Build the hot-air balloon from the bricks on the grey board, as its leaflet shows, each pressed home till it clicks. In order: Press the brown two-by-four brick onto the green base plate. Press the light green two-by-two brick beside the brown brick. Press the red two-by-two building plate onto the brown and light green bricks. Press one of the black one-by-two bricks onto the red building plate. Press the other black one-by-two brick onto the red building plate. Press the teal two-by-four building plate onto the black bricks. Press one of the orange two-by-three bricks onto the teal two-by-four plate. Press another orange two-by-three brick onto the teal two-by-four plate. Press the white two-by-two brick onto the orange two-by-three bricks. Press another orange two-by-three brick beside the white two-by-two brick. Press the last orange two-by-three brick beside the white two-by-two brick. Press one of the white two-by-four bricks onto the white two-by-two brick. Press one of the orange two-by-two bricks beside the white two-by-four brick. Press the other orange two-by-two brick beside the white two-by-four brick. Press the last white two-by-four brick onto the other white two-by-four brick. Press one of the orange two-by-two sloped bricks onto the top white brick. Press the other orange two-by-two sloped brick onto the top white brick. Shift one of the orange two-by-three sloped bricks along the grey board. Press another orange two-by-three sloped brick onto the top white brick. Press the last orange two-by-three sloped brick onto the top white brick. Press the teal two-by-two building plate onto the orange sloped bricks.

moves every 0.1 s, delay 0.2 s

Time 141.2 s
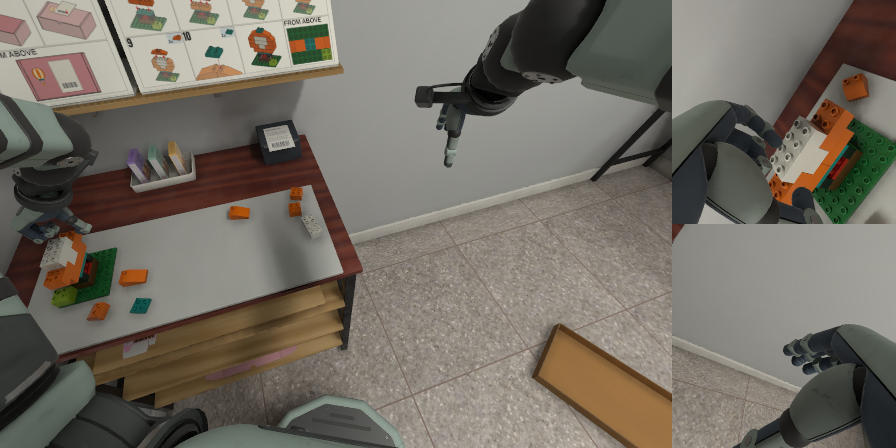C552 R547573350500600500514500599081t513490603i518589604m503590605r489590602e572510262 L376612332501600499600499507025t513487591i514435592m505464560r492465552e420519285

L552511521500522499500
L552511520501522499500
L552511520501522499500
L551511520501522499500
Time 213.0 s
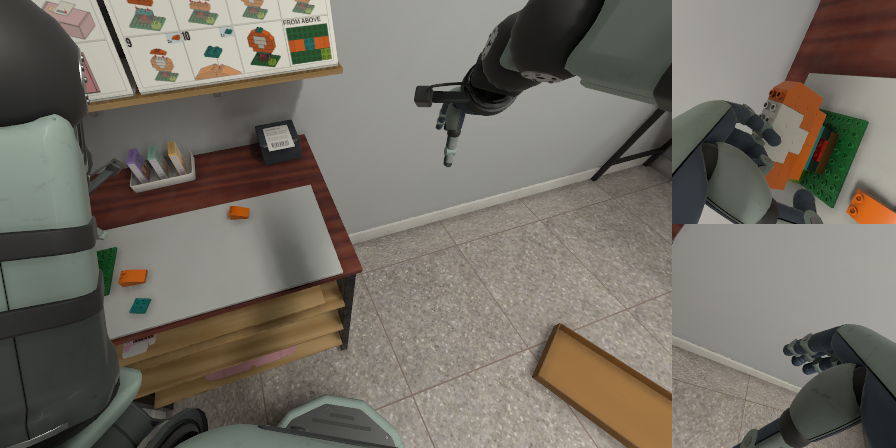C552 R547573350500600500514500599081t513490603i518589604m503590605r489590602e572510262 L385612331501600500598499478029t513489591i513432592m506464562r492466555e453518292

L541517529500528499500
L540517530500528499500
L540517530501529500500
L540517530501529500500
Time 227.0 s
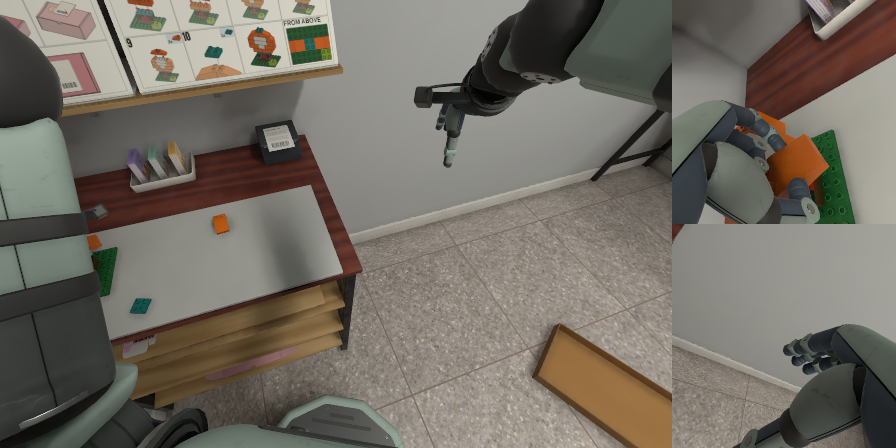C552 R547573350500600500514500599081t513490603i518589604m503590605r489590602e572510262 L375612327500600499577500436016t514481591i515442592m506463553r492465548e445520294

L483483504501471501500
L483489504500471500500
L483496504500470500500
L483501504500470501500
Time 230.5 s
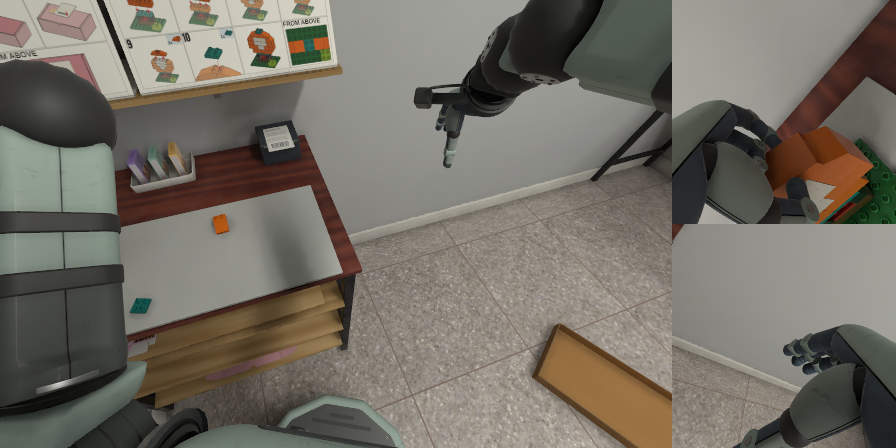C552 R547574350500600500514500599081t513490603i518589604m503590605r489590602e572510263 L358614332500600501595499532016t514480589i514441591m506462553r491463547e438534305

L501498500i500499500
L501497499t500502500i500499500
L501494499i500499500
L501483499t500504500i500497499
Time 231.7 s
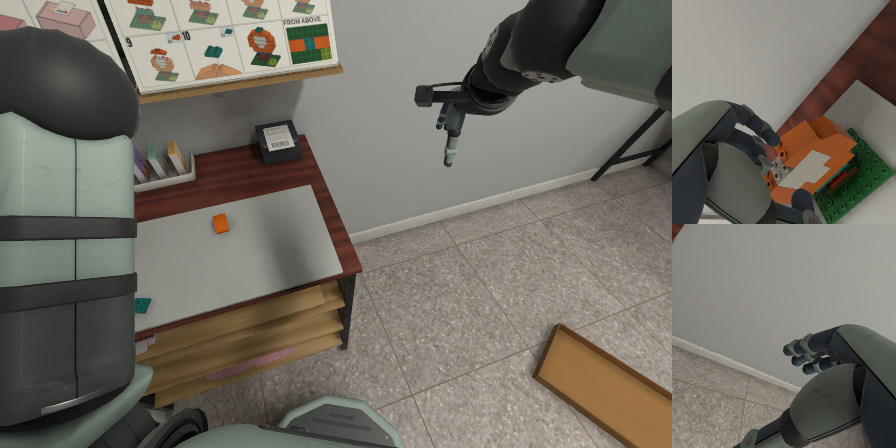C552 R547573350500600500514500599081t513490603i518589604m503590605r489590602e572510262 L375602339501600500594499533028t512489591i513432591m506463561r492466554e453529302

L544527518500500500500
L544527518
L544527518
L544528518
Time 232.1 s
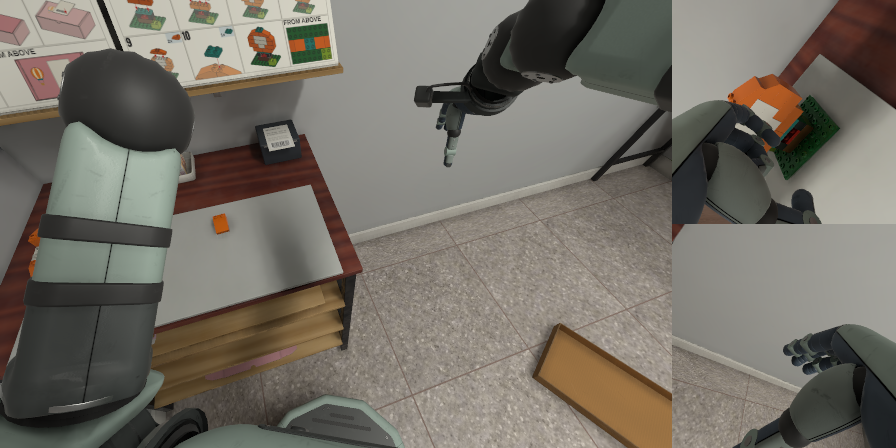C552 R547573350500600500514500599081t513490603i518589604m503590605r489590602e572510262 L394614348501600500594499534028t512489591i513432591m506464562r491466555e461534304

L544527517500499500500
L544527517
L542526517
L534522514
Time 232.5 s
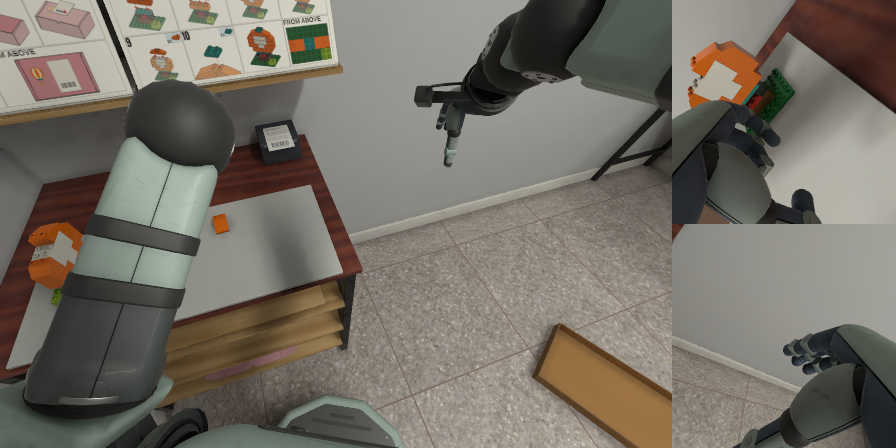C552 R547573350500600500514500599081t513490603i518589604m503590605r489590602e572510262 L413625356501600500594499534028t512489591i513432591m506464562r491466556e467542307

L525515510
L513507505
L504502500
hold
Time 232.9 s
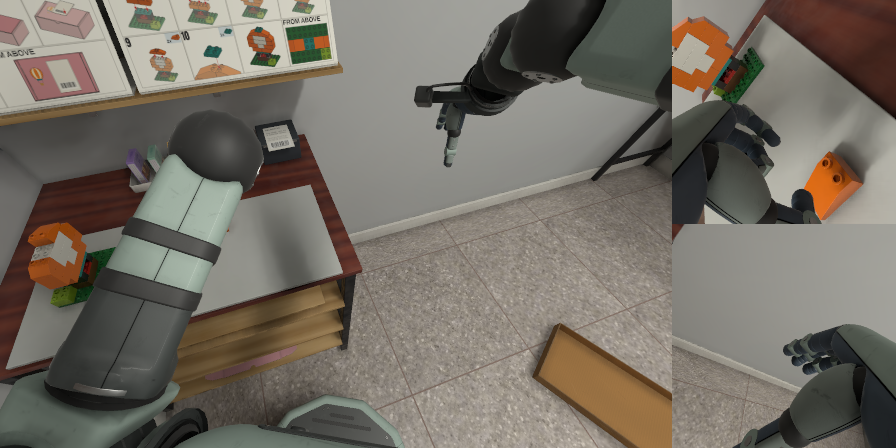C552 R547573349500600500514500599081t513490603i518589604m503590605r489590602e572510262 L426634361501600500594499534028t512489591i513432591m506464562r491466556e470548308

hold
hold
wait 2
L499499499
L498499499
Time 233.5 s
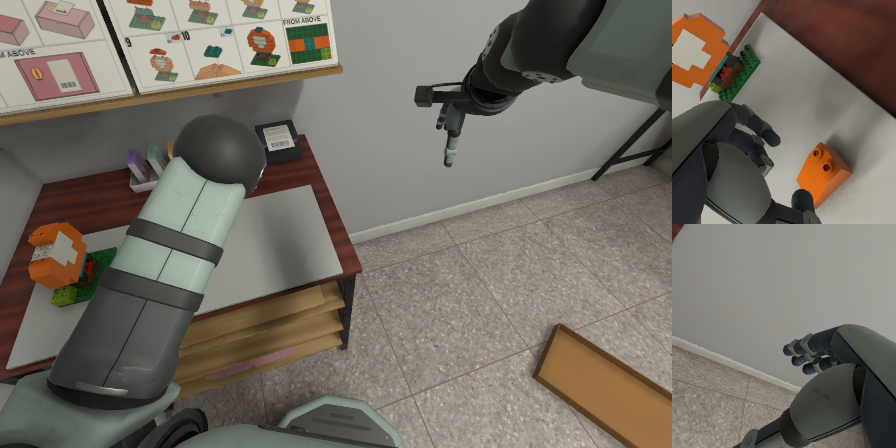C552 R547573350500600500514500599081t513490603i518589604m503590605r489590602e572510262 L426634361501600500594499534028t512489591i513432591m506464562r491466556e470548308

hold
hold
hold
L501506499500499500500
L501512499500498501500t501498500i500502500
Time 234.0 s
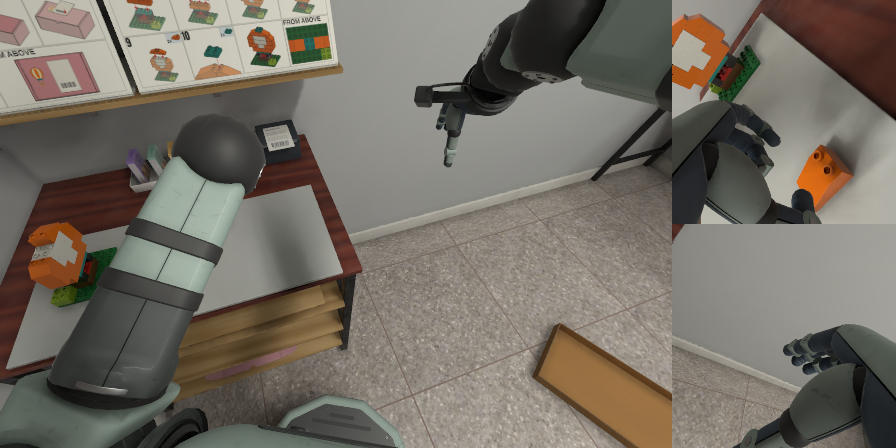C552 R547573350500600500514500599081t513490603i518589604m503590605r489590602e572510262 L426634361501600500594499534028t512489591i513432591m506464562r491466556e470548308

L501517499
L501518499t501495499i501504499m500500499r500500499
L500515498t500497500i500502500m499500500r501500500
L500510498t501495500i501505500
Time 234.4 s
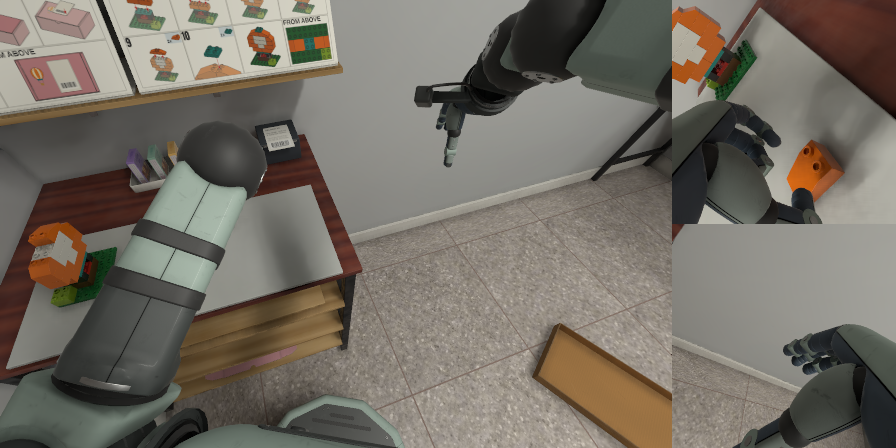C552 R547573350500600500514500599081t513490603i518589604m503590605r489590602e572510262 L426640362500600500593500536026t513487591i513434591m506464562r491466556e469553310

Lt501493500m500500501
L500501499t501492500i500505500
Li500505500r499500500
Lt499504500i500502500
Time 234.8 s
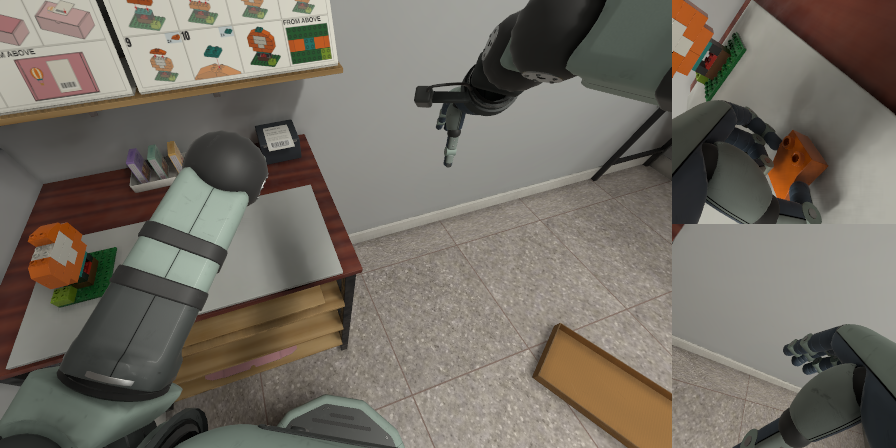C552 R547573349500600500514500599081t513490603i518589604m503590605r489590602e572510262 L426644361500600500593500536017t514481590i514438591m505464562r492466555e469555311

Lt500501499i501505498m500500498r499500498
Lt500496498i501509497m500500497
Lt500493498r500500497
Lt501489497i501509498m500500497
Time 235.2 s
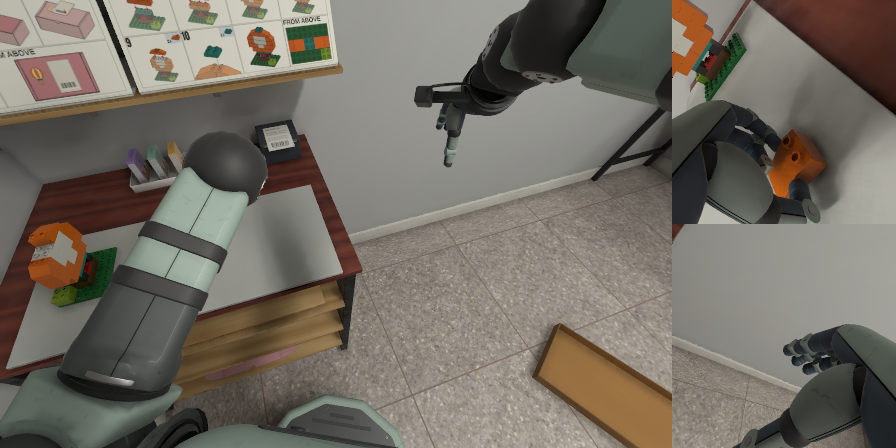C552 R547573350500600500514500599081t513490603i518589604m503590605r489590602e572510262 L426644362500600500593500536017t514482591i514441591m505464562r491466554e469555311

L499498498t501488496i502511496m500500497r500500498
L492490493t501487496i502512496r500500498
L483481487t501486495i502513494m500500497r500500498
L473473481r500500498e498476493
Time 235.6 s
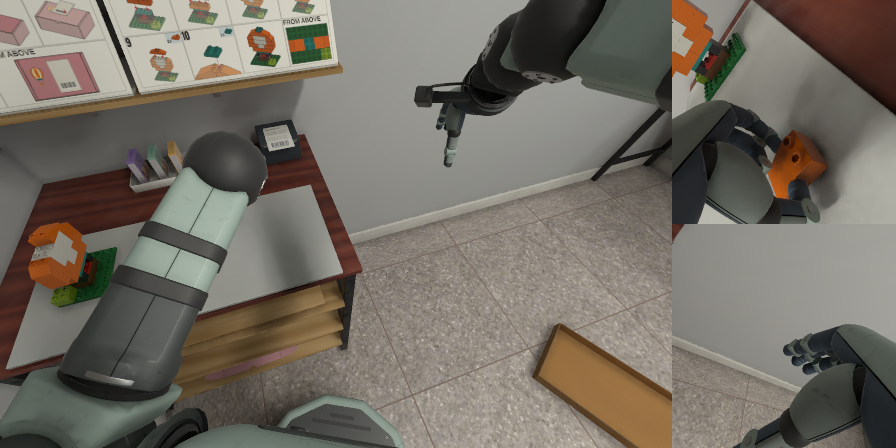C552 R547573349500600500514500599081t513490603i518589604m503590605r489590602e572510262 L426643361500600500593500536016t514481590i514441591m505464558r491466552e469554310

L466468476m500500497r500499498e497474492
L464465475500501500500
L464464475
L464465476499501500500m500499499r500499498
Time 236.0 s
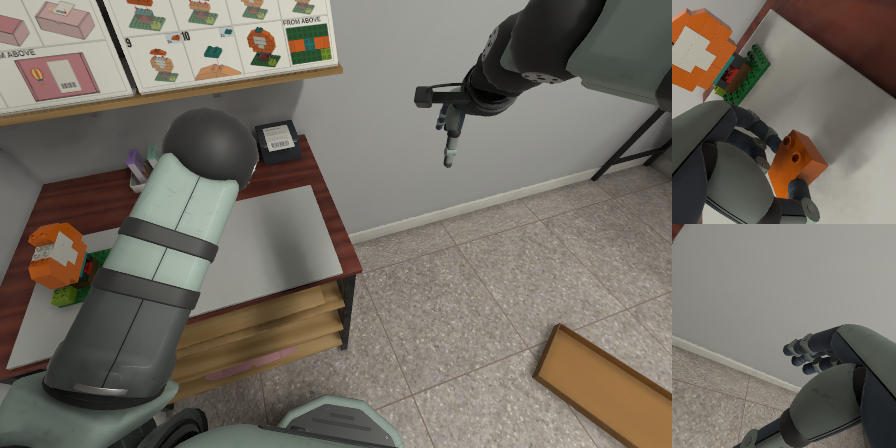C552 R547573349500600500514500599081t513490603i518589604m503590605r489590602e572510262 L414632353500600500593500536016t514481591i514441591m505464555r491466549e467542307

L464465476
L463466475500501500500
L463466474
L462468474500501501500
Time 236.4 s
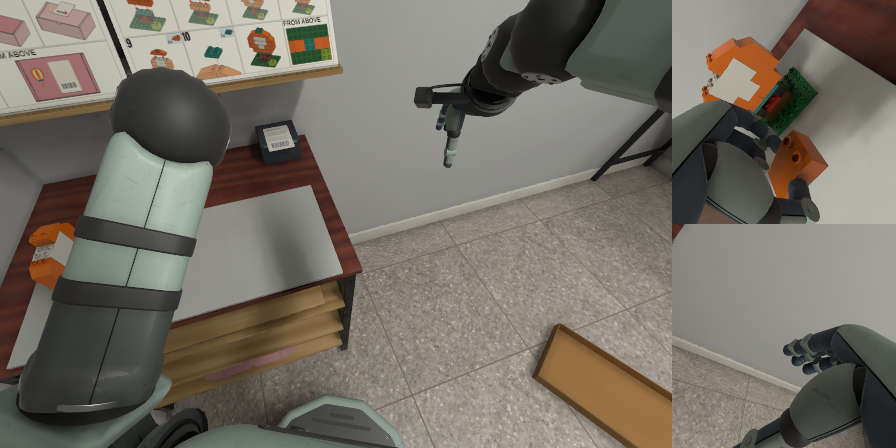C552 R547574350500600500514500599081t513490603i518589604m503590605r489590602e572510262 L398617343500600500594500534016t514481591i514441591m505463553r491465547e463532302

L461471473500501501500
L459477472500501500500
L458483471500501500500
L456494470
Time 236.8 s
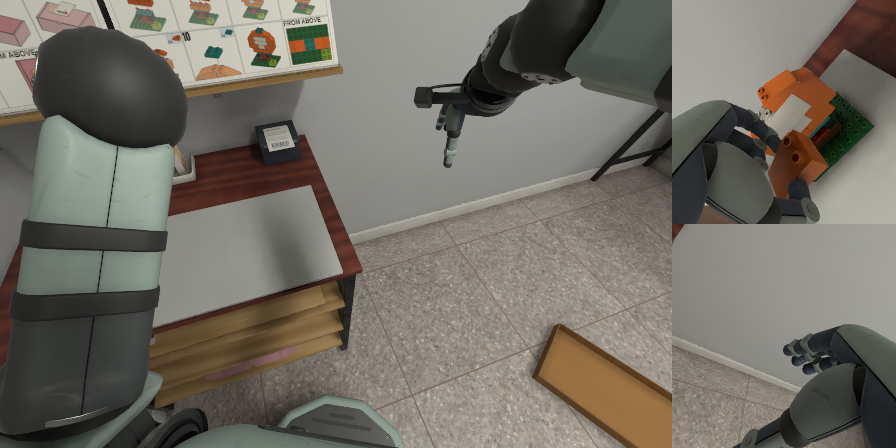C552 R547574350500600500514500599081t513490603i518589604m503590605r489590602e572510262 L382605332500600500594500533016t514481591i514441591m505463553r491465547e457525298

L459504471500501500500e474504504
L473515480
L488520490
L497514497
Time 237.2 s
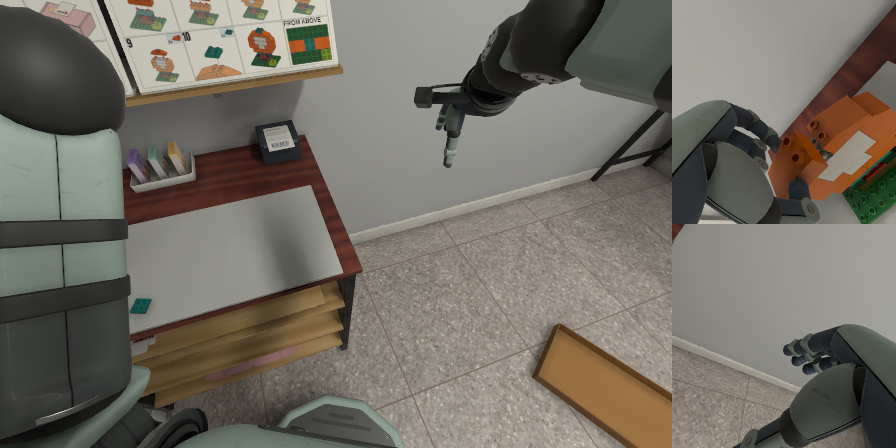C552 R547573350500600500514500599081t513490603i518589604m503590605r489590602e572510262 L364604320501600500595500532016t514481591i514441591m505463553r491465547e447525299

L500504498500500501500
hold
hold
hold
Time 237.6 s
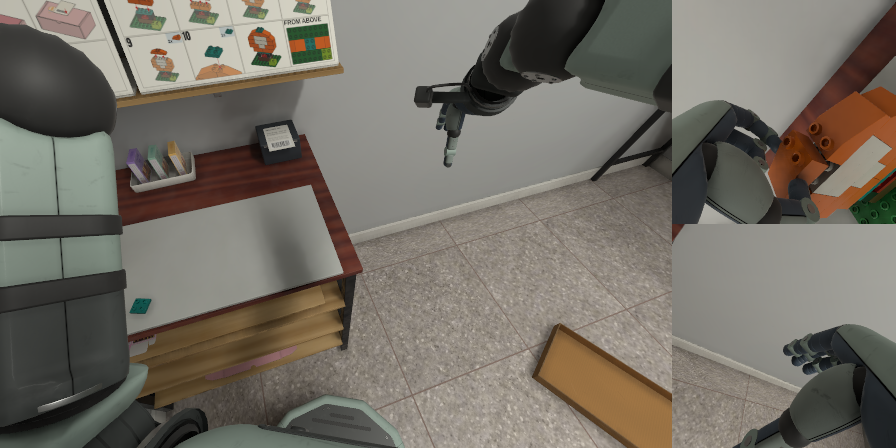C552 R547573350500600500514500599081t513490603i518589604m503590605r489590602e572510262 L362609319500600500595500531016t514481591i514441591m505463553r491465547e445526300

L501499500
hold
hold
hold
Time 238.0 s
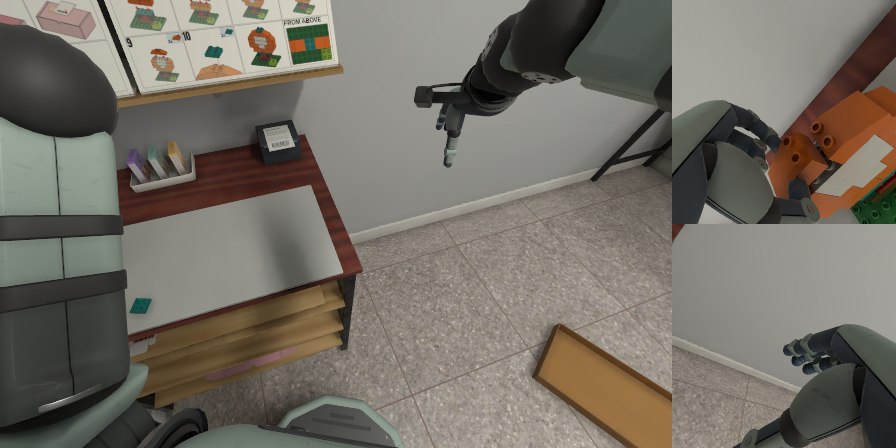C552 R547573350500600500514500599081t513490603i518589604m503590605r489590602e572510262 L362609319500600500595500531016t514481591i514441591m505463553r491465547e445526300

hold
hold
L502499499
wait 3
L500500499
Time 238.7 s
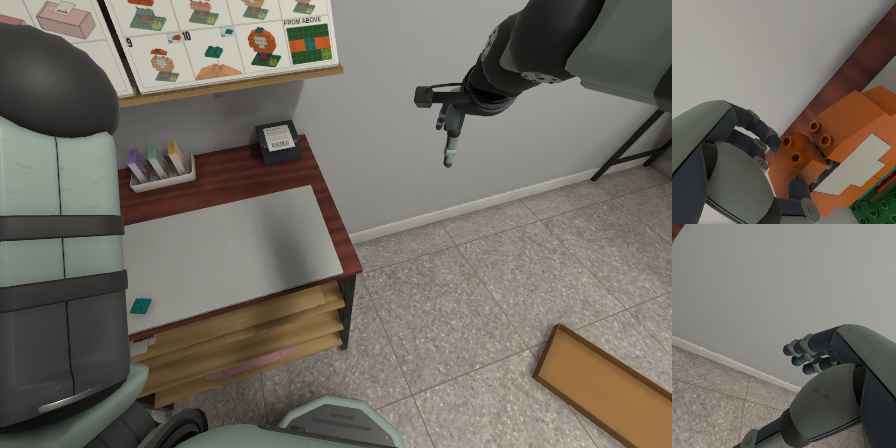C552 R547573350500600500514500599081t513490603i518589604m503590605r489590602e572510262 L363609319500600500595500531016t514481591i514441591m505463553r491465547e446526300

L499502500
L499503501501501500500
L499503501
L500503499
L500502499
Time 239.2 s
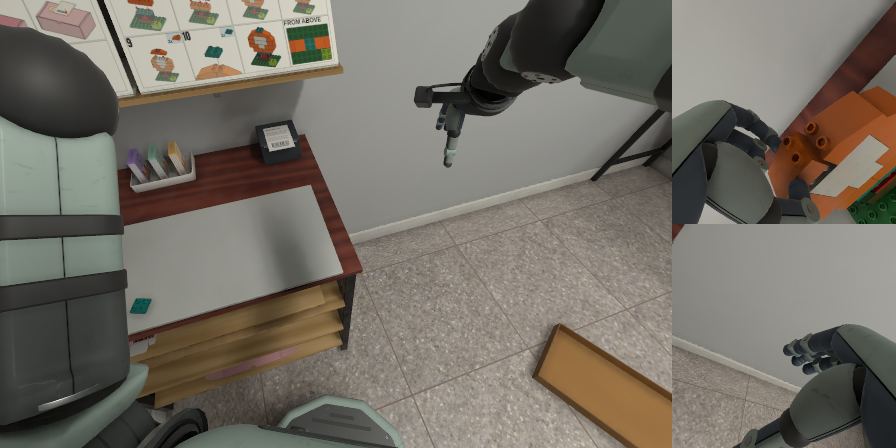C552 R547573350500600500514500599081t513490603i518589604m503590605r489590602e572510262 L362610320500600500595500531016t514481591i514441591m505463553r491465547e445527300

L500503499
L501504499
L501505499
L501507499
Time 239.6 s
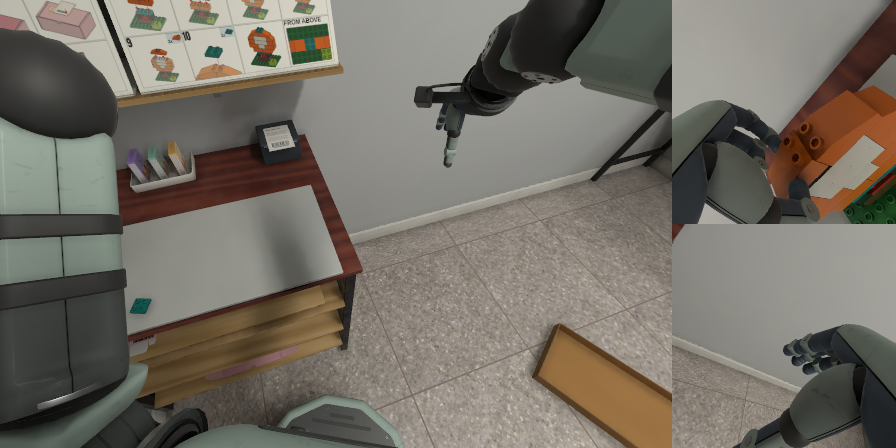C552 R547573350500600500514500599081t513490603i518589604m503590605r489590602e572510262 L362611320500600500595500531016t514481591i514441591m505463553r491465547e444528301

L501509499
L502510498t502487496m500499499r500499500
hold
L501507499
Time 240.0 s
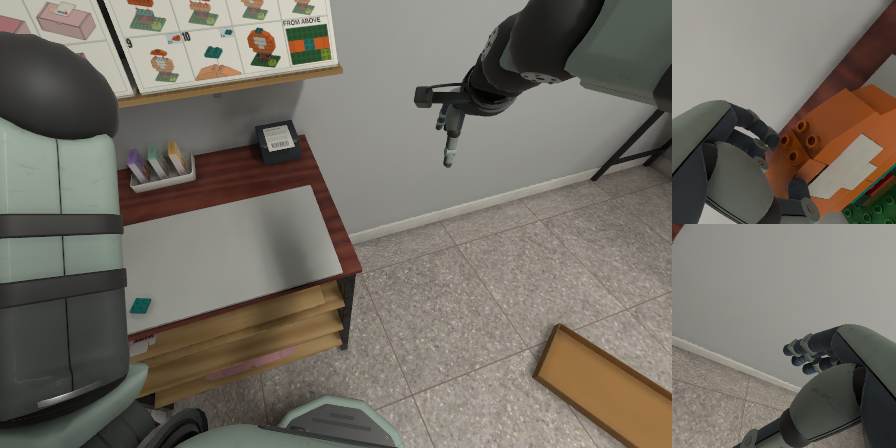C552 R547573350500600500514500599081t513490603i518589604m503590605r489590602e572510263 L361613320499600501595501531016t514481590i514441591m505463553r491465547e443529302

L501505499
hold
L501506499t502485495i503516493
L501508499t502481493i504519491
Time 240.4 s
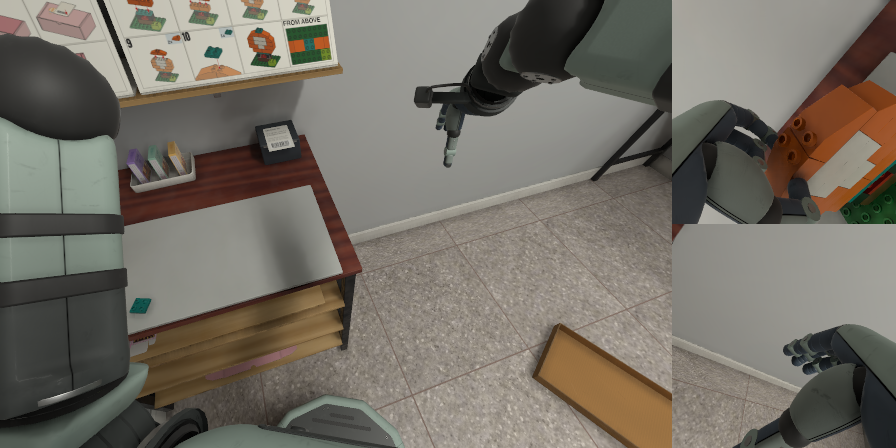C552 R547573350500600500514500599081t513490603i518589604m503590605r489590602e572510263 L361613320499600501595501531017t514481590i514441591m505462552r491464547e443529302

L502510499
L501512499
L501513501t500482495i497520490
L501513501
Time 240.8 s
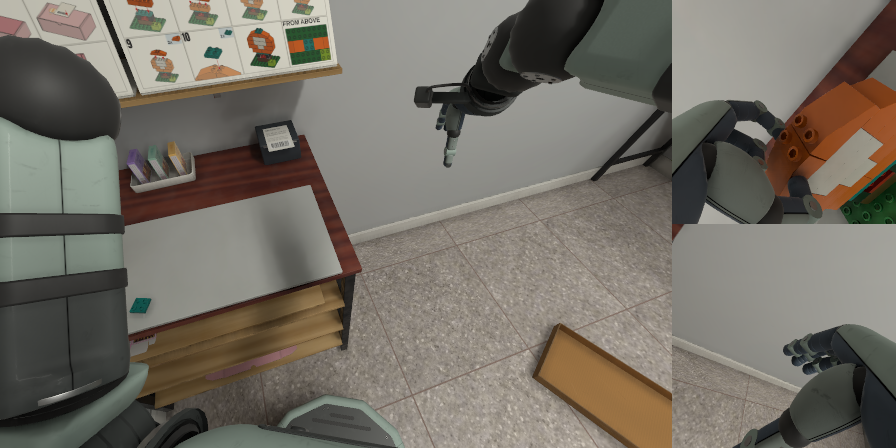C552 R547573350500600500514500599081t513490603i518589604m503590605r489590602e571510263 L361614320499600501595501532016t516481589i522441592m505462552r491464547e443529303

L501513501
hold
hold
L501506499t501487497i497517492
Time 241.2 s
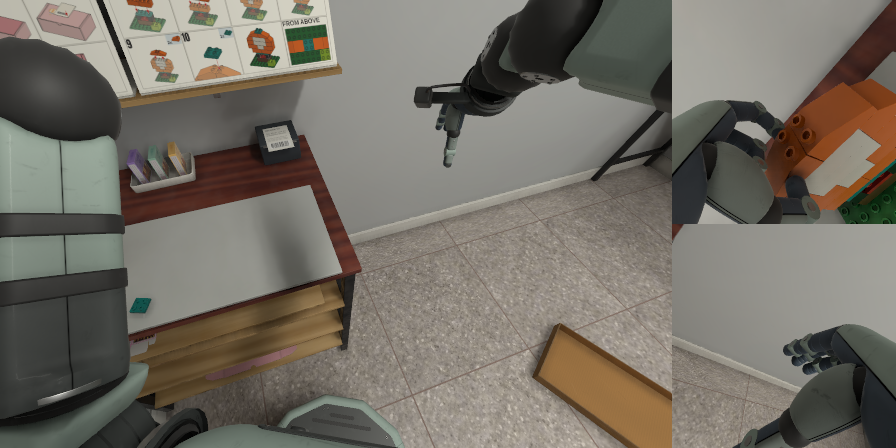C552 R547574350500600500514500599081t513490603i518589604m503590605r489590602e571510263 L361614320498600501595501532016t514480588i520440592m505462552r491464547e442529303

L501500499t500495499i498506498
L500499498t500501500i501500500
Li503499500
L501498498t501502500
Lt500502500i501499500
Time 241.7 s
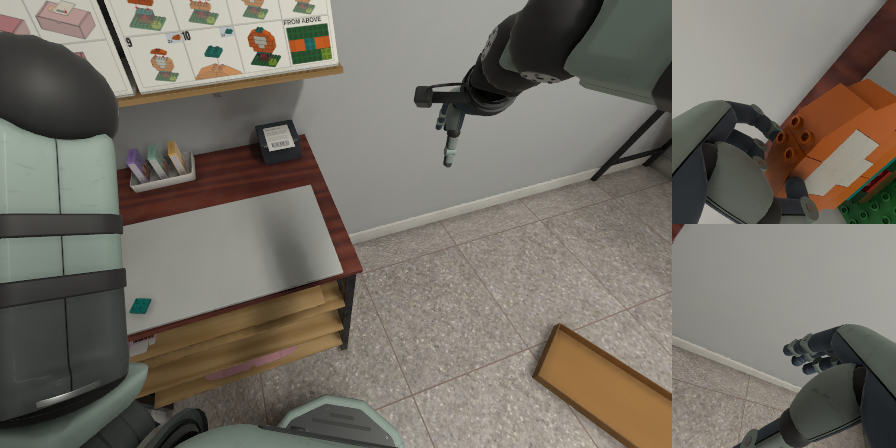C552 R547573350500600500514500599081t513490603i518589604m503590605r489590602e572510262 L362614320500600501595500531017t514480589i519439592m505462552r491464547e444528301

L501498499t500504501i500496500m500500501r500500501
Lt498507501i499493500m500501504r500501503
L501497499t499506501i495494499m500500505r500501504
L501495499t499504501m500500505r500501504
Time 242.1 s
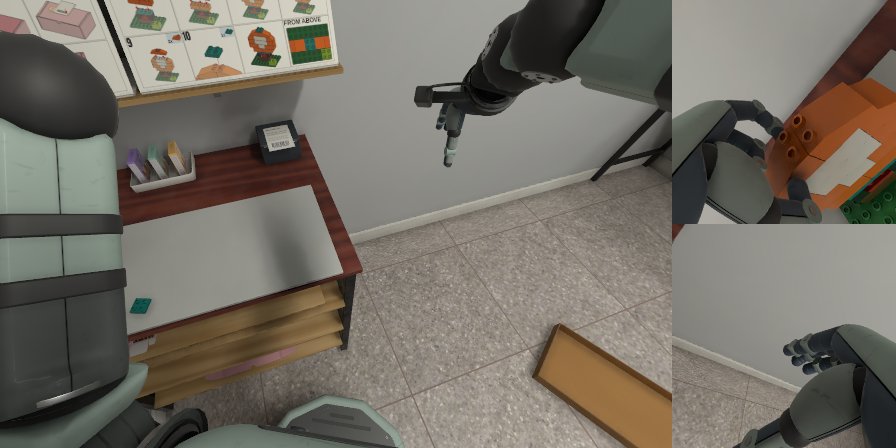C552 R547573350500600500514500599081t513490603i518589604m503590605r489590602e572510262 L362613320500600500595500531022t514483589i520436592m505462553r491464548e444528301

L501485499i496500499m500500505r500501504
L503475498i497500500m500501504r500501504
L512467495500503500500m500501504
L523469491500507500500i498500500
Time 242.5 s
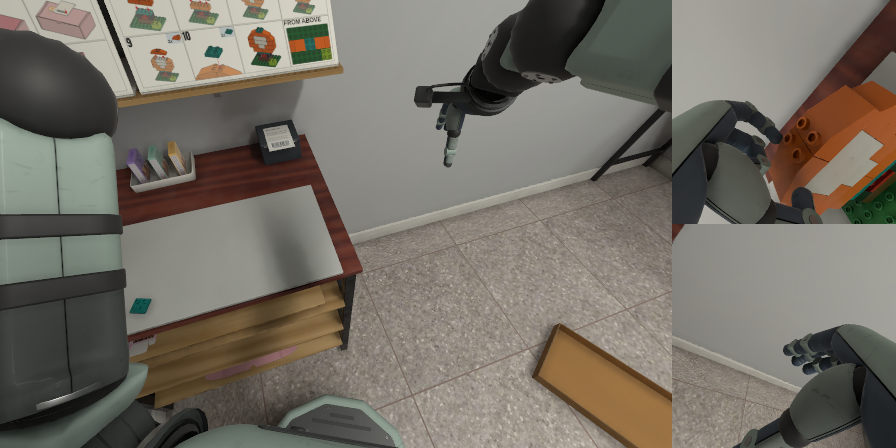C552 R547573350500600500514500599081t513490603i518589604m503590605r489590602e572510262 L362609320500600500595500531028t513488590i515432591m505462559r491465553e446525299

L532490487500509500500
L536514485499510500500r500500501
L535529485499510499500e525505502
L533535487500510499500
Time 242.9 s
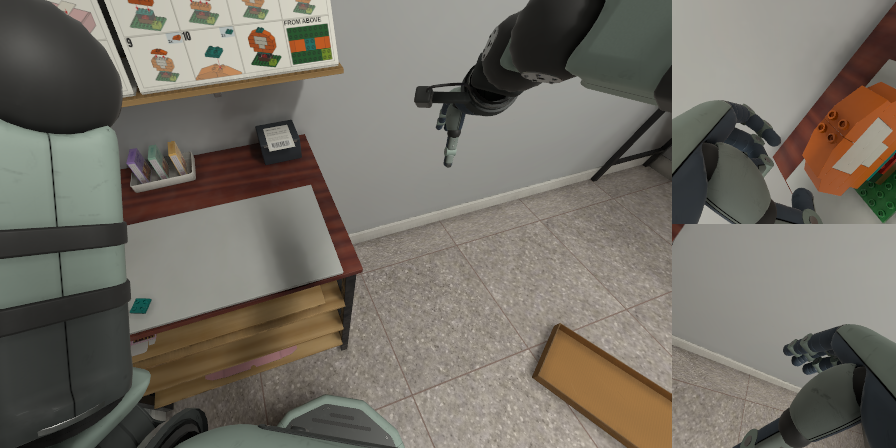C552 R547573350500600500514500599081t513490603i518589604m503590605r489590602e572510262 L372602316500600500598500521028t513489590i513432591m505463562r491466555e457520294

L531537487500509499500
L530538487499509499500
L530537487499509500500
L528537488500508500500e509517511
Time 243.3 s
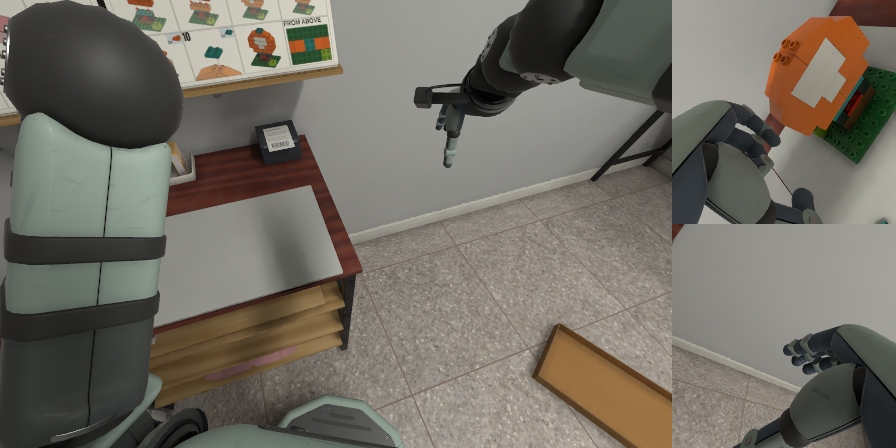C552 R547574350500600500514500599081t513490603i518589604m503590605r489590602e572510262 L386617311501600500600499507028t513489590i513432591m505463562r491466556e464524296

L520532491500505499500e498513510
L510525495500503499500e495512510
L503514497e497509507
hold
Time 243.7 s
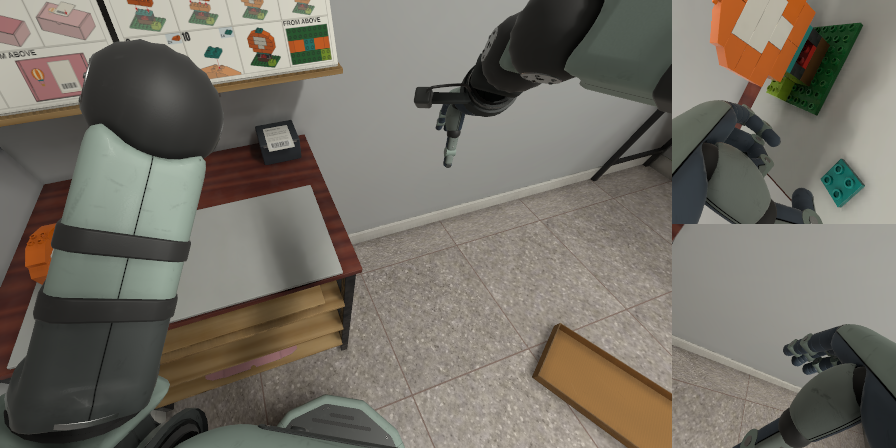C552 R547573350500600500514500599081t513490603i518589604m503590605r489590602e572510262 L396632307501600499600499497028t513489590i513432591m505463562r491466556e465530300

hold
hold
hold
hold
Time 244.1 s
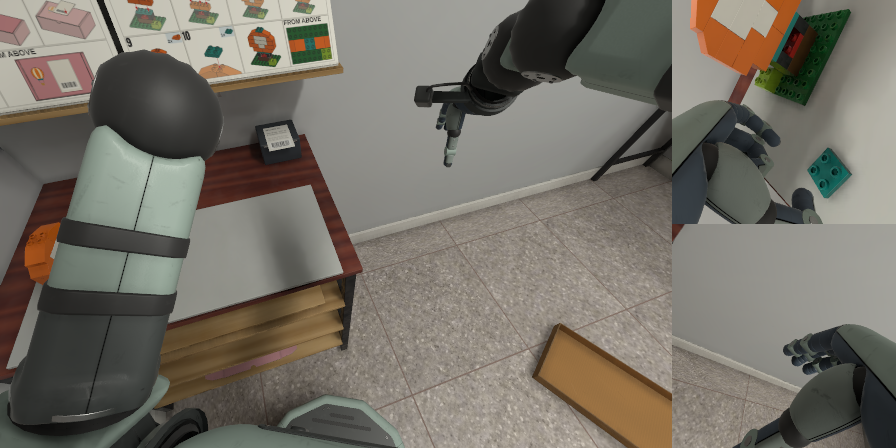C552 R547573350500600500514500599081t513490603i518589604m503590605r489590602e572510262 L397634307501600499600499496028t513489590i513432591m505463562r491466556e465531301

hold
hold
L500500500
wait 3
L500505500501499501500
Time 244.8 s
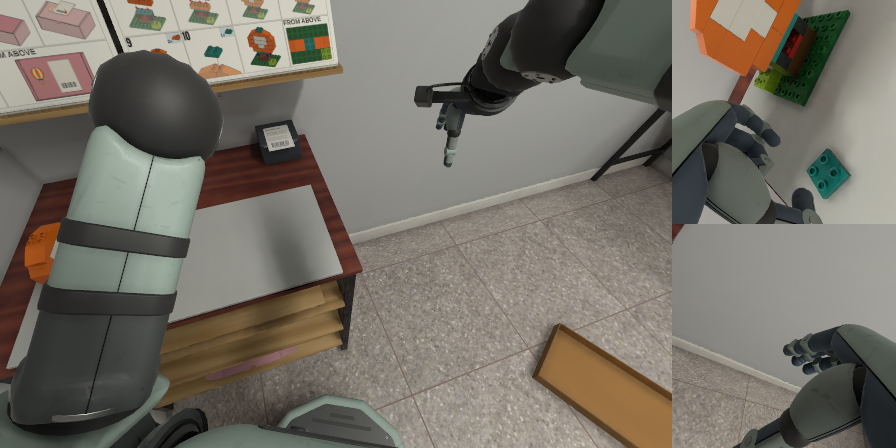C552 R547573350500600500514500599081t513490603i518589604m503590605r489590602e572510262 L397634307501600499600499496028t513489590i513432591m505463562r491466556e465531301

L500511501
L500515501501499501500
L499516500
L499517500
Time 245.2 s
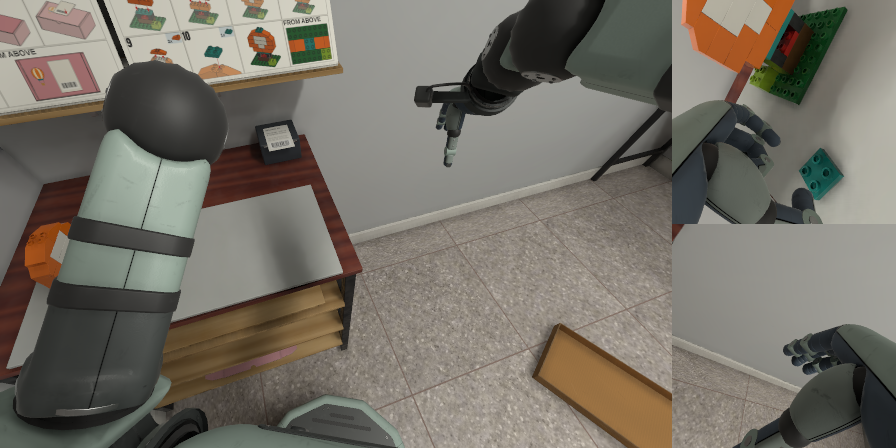C552 R547573350500600500514500599081t513490603i518589604m503590605r489590602e572510262 L397638308500600500600500497028t513489590i513432591m505463562r491466556e465535304

L500517499
L500513499
L500508499
L501504499
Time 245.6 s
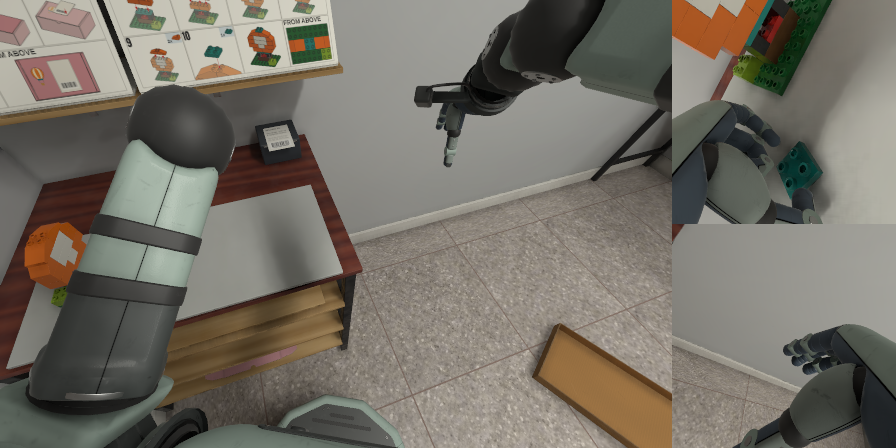C552 R547573350500600500514500599081t513490603i518589604m503590605r489590602e572510262 L396645308500600500600500498028t513489590i513432591m505463562r491466556e464541307

hold
hold
hold
L500500499i500501500
L500501499
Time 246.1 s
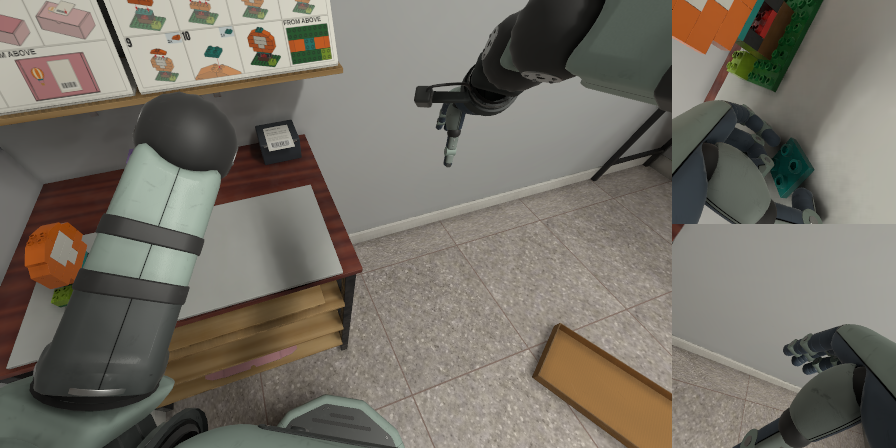C552 R547573350500600500514500599081t513490603i518589604m503590605r489590602e572510262 L396646308500600500600500498028t513489590i513432591m505463562r491466556e464543308

hold
L500501499
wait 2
Lt500497500i500504500
L500502499t501493500i501507500
Lt501490500i501510500
L500501499t501493500i500503500
Lt500496499i500504499m500500498r500500498
Lt500494498i501508497m500500497
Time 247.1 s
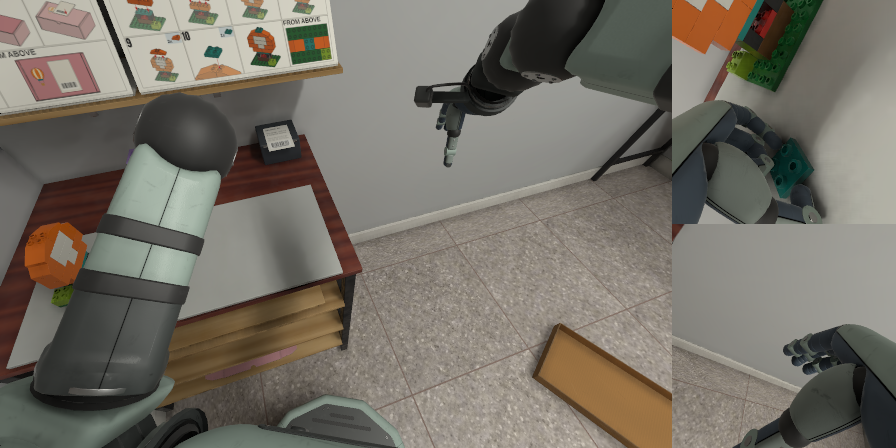C552 R547573350500600500514500599081t513490603i518589604m503590605r489590602e572510262 L396646308500600500600500498018t514482590i514439591m505463562r491466556e463543308

Lt500492498i501510497r500500497
L500501499t501491497i502510497m500500497
Lt501490497m500500497r500500498
Li501511497r500500498
